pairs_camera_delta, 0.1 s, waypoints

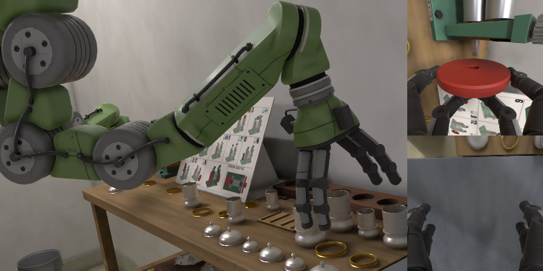R 213 89 753, 37 92 10, 81 -37 46, 126, tips 18 -74 147, 18 74 147, -18 74 147, -18 -74 147. L -120 57 1795, 76 45 46, 42 -89 18, 90, tips 19 51 146, 18 -56 146, -18 -5 145, -18 4 145. Base. Camera 430, -17 -97 -16

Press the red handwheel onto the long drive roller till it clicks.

R: position x=+0 y=+0 z=+0 rotation rx=-0.2 ry=+0.0 rz=+0.1 index index_x=+0 index_y=+0 index_z=+0 middle middle_x=+0 middle_y=+0 middle_z=+0 ring ring_x=+0 ring_y=+0 ring_z=+0 | L: position x=+23 y=+13 z=+14 rotation rx=-0.2 ry=+3.3 rz=+2.4 grip=-15 thumb thumb_x=+0 thumb_y=-42 thumb_z=-9 index index_x=+0 index_y=+62 index_z=-16 middle middle_x=+0 middle_y=+41 middle_z=-35 ring ring_x=+0 ring_y=-42 ring_z=-36 | base forward=+0 left=-1 turn_left=+0.0
